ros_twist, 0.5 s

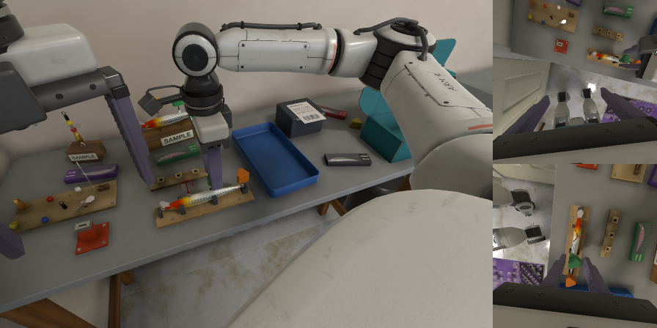R 440 -252 929, 0 0 -100, 92 -38 0, 45. L 371 -38 1085, 0 0 -100, 0 -100 0, 128. Base. Camera 130 -57 1295, 53 -51 -68, -69 -72 0

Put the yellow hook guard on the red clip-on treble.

right_twist: {linear: {x: 0.005, y: -0.021, z: 0.086}, angular: {x: 0.00, y: 0.00, z: 0.00}}
right_gripper: {position: 0.045}
left_twist: {linear: {x: 0.000, y: 0.000, z: 0.000}, angular: {x: 0.00, y: 0.00, z: 0.00}}
left_gripper: {position: 0.128}
cmd_vel: {linear: {x: 0.000, y: 0.000}, angular: {z: 0.000}}
